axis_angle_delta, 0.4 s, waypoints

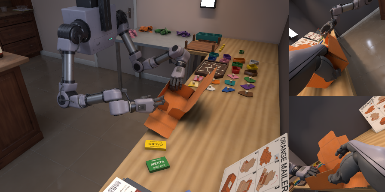R 506 -152 967, 9 98 -17, 99 -7 13, 64, tips 14 7 124, 24 86 125, 5 87 126, -11 40 66, -27 38 59. L 508 119 894, 2 -16 -99, -8 98 -16, 17, tips 15 -37 121, 22 -69 125, 5 -69 124, -13 -70 121, -33 -69 109. Base. Camera 900 -1032 1551, -40 76 -51, 89 46 0

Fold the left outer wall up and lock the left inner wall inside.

right position: 0.0 0.0 0.0; rotation: 0.67 0.73 0.12 0.3; gripper: 6.4; thumb: -0.1 0.0 0.0; index: 0.0 0.0 0.0; middle: 0.0 0.0 -0.1; ring: 0.0 0.0 0.0; little: -0.1 0.0 -0.1
left position: 1.8 1.9 2.2; rotation: -0.77 -0.58 -0.26 4.6; gripper: 0.2; thumb: 0.1 -0.2 0.0; index: 0.0 0.6 -0.1; middle: 0.0 0.3 -0.1; ring: 0.0 0.4 0.0; little: 0.0 0.1 0.0
base: 0.0 0.0 0.0
